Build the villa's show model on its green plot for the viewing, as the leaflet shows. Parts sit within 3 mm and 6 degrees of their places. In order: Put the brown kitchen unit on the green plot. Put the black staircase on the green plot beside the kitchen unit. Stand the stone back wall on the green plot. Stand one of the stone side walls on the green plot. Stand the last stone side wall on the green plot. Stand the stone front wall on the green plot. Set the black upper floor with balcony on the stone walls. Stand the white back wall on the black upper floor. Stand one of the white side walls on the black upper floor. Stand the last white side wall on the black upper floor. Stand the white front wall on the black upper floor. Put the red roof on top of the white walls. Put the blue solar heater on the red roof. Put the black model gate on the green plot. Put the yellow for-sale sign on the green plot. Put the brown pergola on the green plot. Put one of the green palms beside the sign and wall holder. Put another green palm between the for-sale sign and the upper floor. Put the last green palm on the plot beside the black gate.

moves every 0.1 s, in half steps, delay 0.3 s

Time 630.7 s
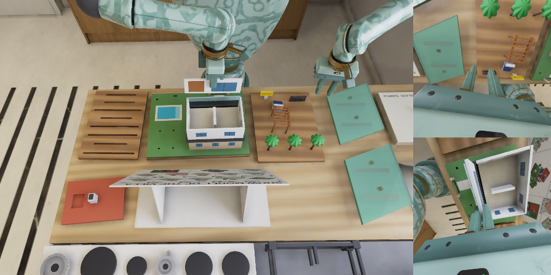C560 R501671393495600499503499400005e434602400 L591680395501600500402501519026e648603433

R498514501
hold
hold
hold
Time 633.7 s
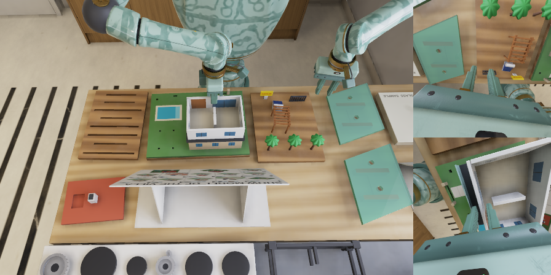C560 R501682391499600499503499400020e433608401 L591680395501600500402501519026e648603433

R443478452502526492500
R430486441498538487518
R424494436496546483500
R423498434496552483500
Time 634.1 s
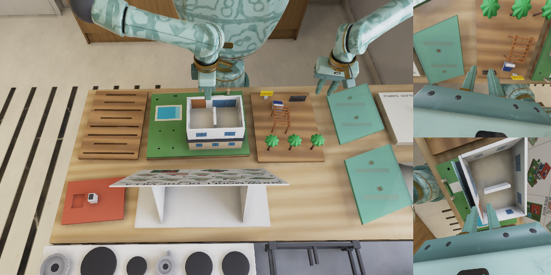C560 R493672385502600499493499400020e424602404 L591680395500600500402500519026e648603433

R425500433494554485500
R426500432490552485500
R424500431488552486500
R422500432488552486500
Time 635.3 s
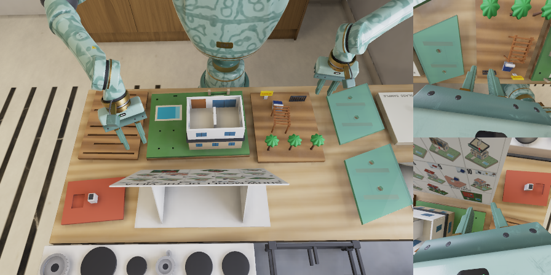C560 R441671339512591460405499470038e398613423 L591680395501600500402500519026e648603433

R434516443488530501500
R453522460494518502500
R475522478496508501500
R492516491
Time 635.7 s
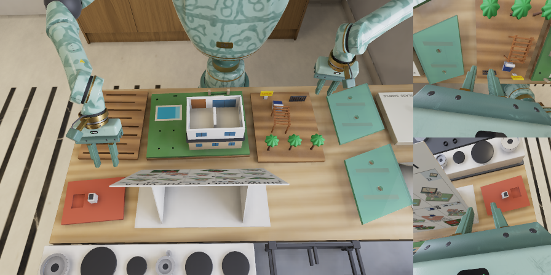C560 R423674325499586448400500501038e401617421 L591680395501600500402501519026e648603433

hold
R503500501
R503500501
hold
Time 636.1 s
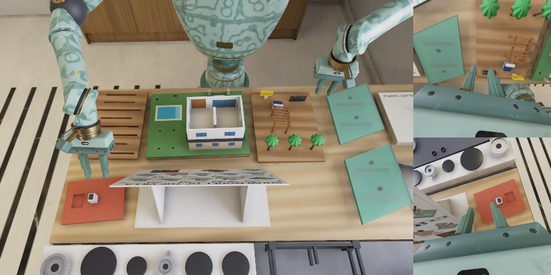C560 R420677322497585447400500505038e402619420 L591680395501600500402501519026e648603433

B500498501
B499490505
B498478511
B497468517
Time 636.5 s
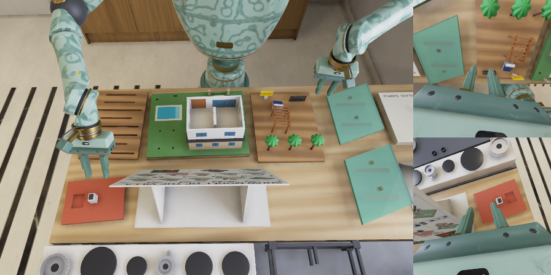C560 R420678322497585447400499504038e402619420 L591680395500600500402500519026e648603433

B497460521
B497455523
B497454524
B497457523
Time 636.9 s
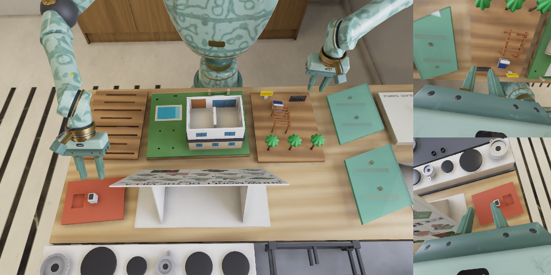C560 R415677320500585447400499500038e392619417 L582680402500600500401500515026e637603442

B497462520
B497470515
B498481509
B499492504
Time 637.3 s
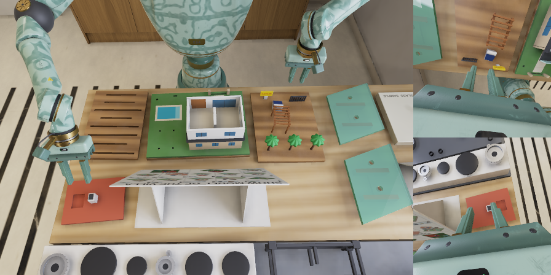C560 R407678317504585447400499493038e378619412 L568680410501600500400501508026e620603454

hold
hold
hold
hold
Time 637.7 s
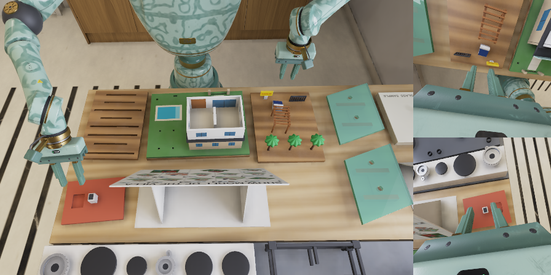C560 R405678316504585447400499491038e374619411 L565680412501600500400501506026e616603457

R497516502
R498536504
R499556503
R498568501
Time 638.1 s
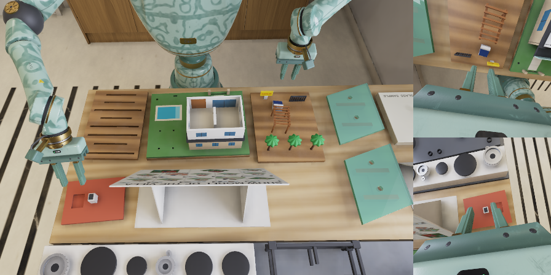C560 R405679316504585447400499491038e374620411 L565680412501600500400501506026e616603457

R498574501
R498574501
R500574500
R500570500
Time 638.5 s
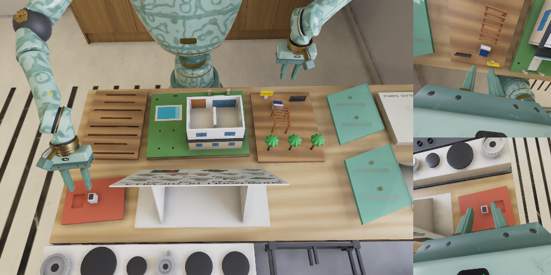C560 R404693316504585447400499491038e378627411 L565680412501600500400501506026e616603457

R498560501
R498542501
R498522501
R501508502
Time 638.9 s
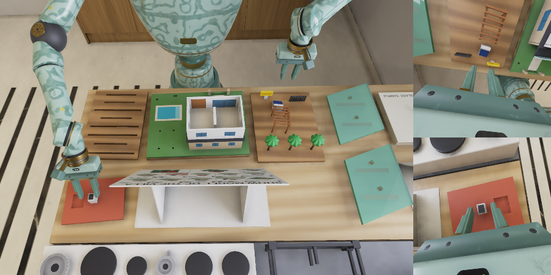C560 R404708316505585447400499491038e384634411 L565680412501600500400501506026e616603457

hold
hold
hold
R498500501500502500462
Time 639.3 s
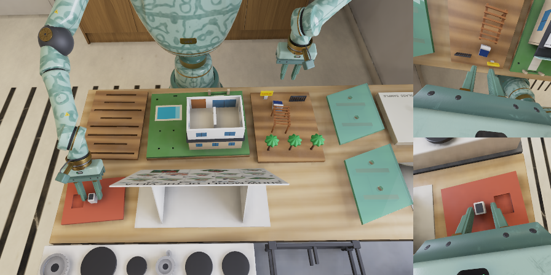C560 R404712316504585447400499491038e387637410 L565680412501600500400501506026e616603457

hold
R500498500500500500500
R500498500
hold
hold
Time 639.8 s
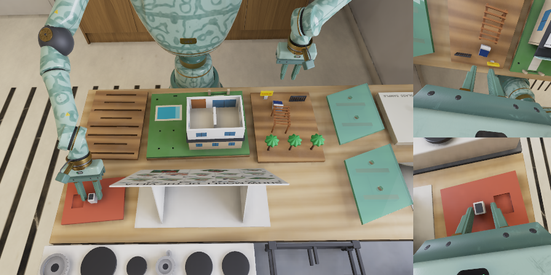C560 R404712316504585447400499491031e388637410 L565680412501600500400501506026e616603457

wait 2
R501488502
R499472503
R500446510
R500426524
